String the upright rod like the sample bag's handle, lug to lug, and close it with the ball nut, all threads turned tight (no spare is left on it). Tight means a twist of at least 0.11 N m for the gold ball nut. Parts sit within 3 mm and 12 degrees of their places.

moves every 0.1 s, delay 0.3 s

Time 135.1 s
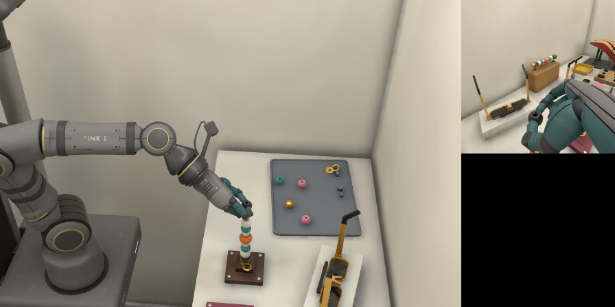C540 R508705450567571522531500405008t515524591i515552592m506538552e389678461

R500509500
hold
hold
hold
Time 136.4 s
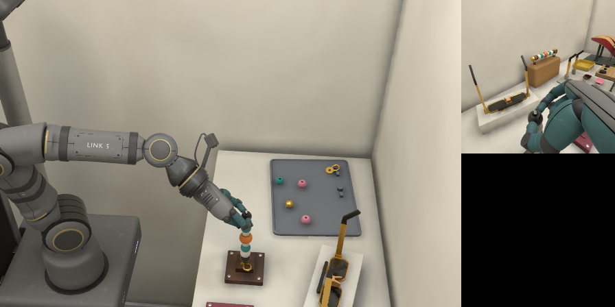C540 R508711450567571522531500405011t515522591i515554592m506538552e389678462

Ri499503499m500500506
Rm499500505
Rm499500504
Rm500499503
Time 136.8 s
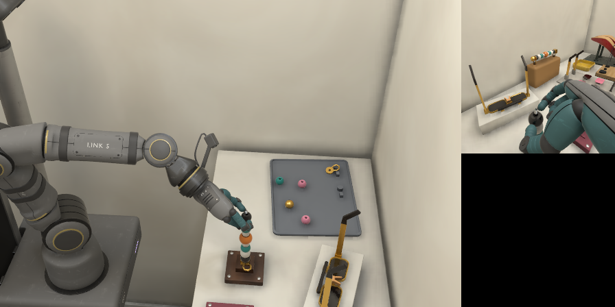C540 R508711450567571522531500405017t514519591i514559592m506537556e389678462

R499496499m500500502
R496489498
R493478497m500500501
R489466498
R496464507500498501500
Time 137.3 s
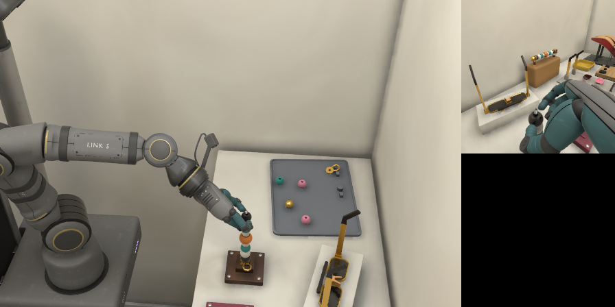C540 R508710450567571522531500405016t514519591i514560591m505536561e388678462

R511472524500495501500
R528485539500492501500
R539496550500490501500
R543505553500489500500
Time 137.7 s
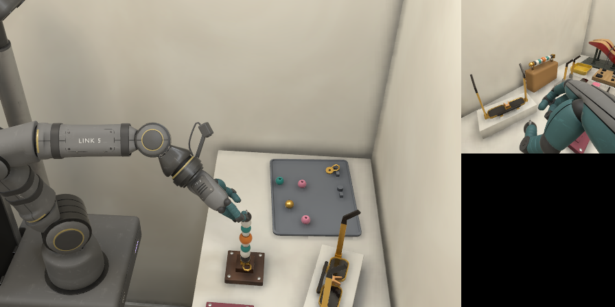C540 R506702449567571522531500405016t514519591i514560591m505536562e386679460

R544513554500489500500
R543520552500489500500
R542527550501489501500
R540532548501489501500
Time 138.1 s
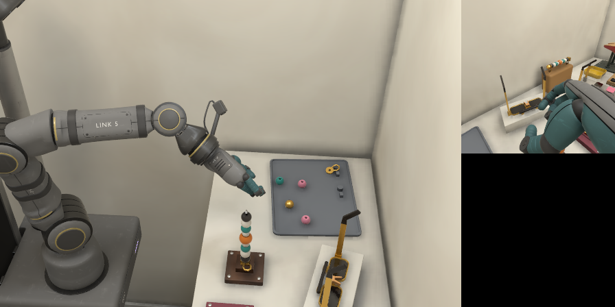C540 R515699463564572528540500408016t514519591i514560591m505536562e396676463

R539536547501489501500
R538538547500489500500
R538538547500489500500
R538538546500489500500
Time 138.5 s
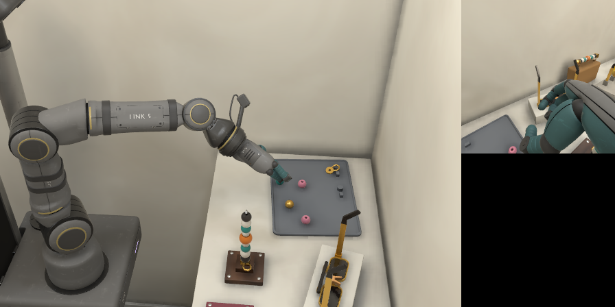C540 R530707482559572536552501414016t514519591i514560591m505536562e412674472

R538538546501489500500
R538539546501489501500
R538539546501489501500
R537537544500490501500
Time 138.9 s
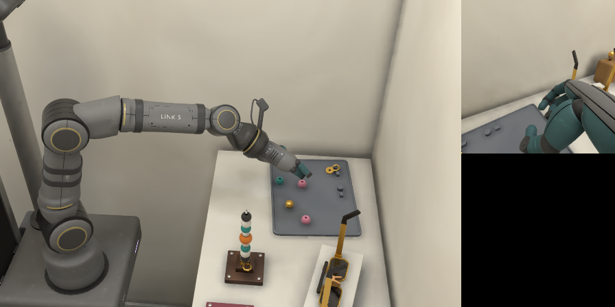C540 R540718495554572542560501420016t514519591i514560591m505536562e421675477

R535534541500490500500
R530529535500492500500
R523523527501493500500
R516515518
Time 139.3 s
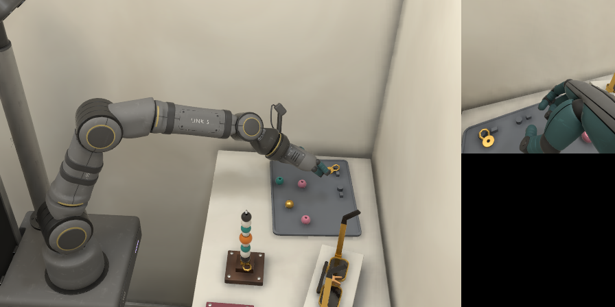C540 R553731512547573549570502429016t514519591i514560591m505536562e439683487

hold
R504503503
hold
hold
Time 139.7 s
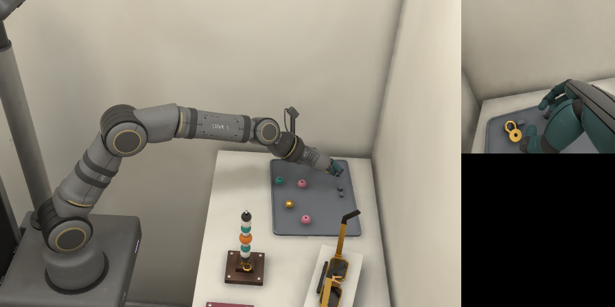C540 R560739521544573553575503434016t514519591i514560591m505536562e446688489

hold
hold
hold
R499499499
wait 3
R504503504500499500500
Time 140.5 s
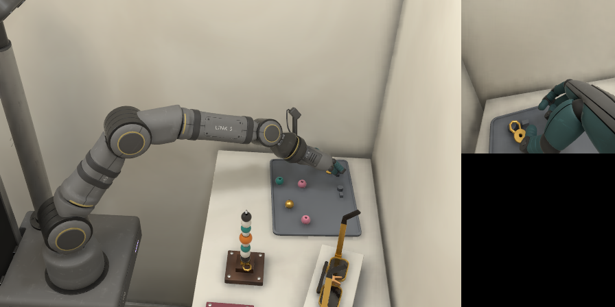C540 R561739521544573553575503434016t514519591i514560591m505536562e446688489

R509507510500498500500
R515513516
R517518519500497500500
R514521516
R510520511
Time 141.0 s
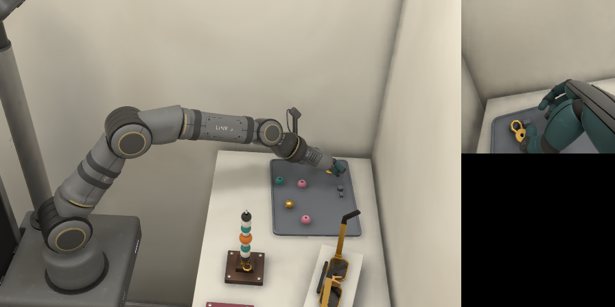C540 R562740523543573553576503435016t514519591i514560591m505536562e449691490

R505514505
hold
hold
hold
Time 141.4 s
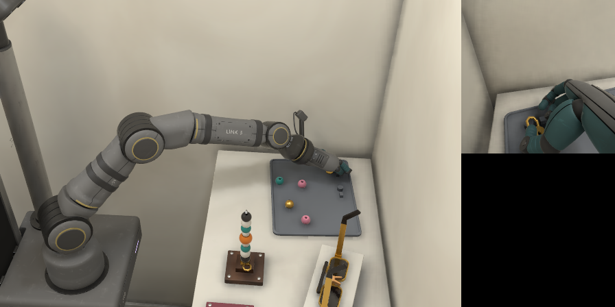C540 R566746528542573554577503437016t514519591i514560591m505536562e453695493

hold
R500500500t500503499i500498500
Rt501509499i501492500
Rt501507500i501495501
R500500500t500502499i500498499m500500499
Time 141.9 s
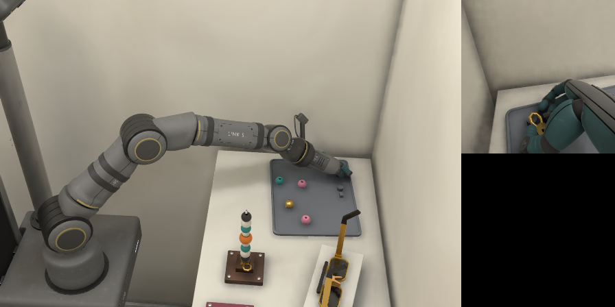C540 R567748528542573554577503437016t514519591i514560591m505536562e453696493

Rt500502498i500498498m500500497
hold
Rt500501500i500498500m500500497
Rt500501500m500500497
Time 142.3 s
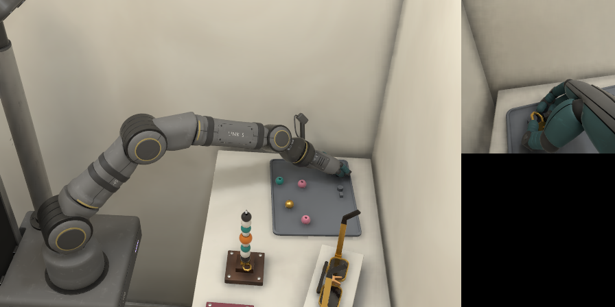C540 R567748528542573554577503437008t514525590i515555592m505536562e453696493

Rt500502500
Ri500497499m500500497
Rt501503500
R500499499i501496499m500500498
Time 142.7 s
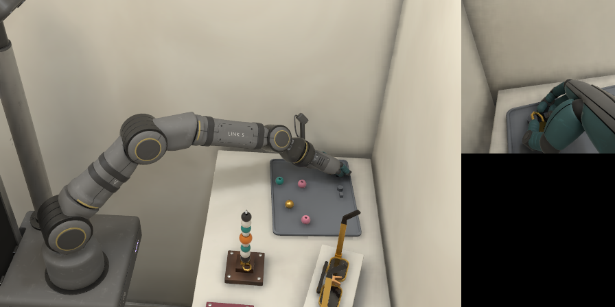C540 R567748528542573554577503437007t514526589i515554591m505537558e453696493

R500492499m500501498
R500486499t500503499
R500485499i501496498m500501498
Rt500504499i500497499
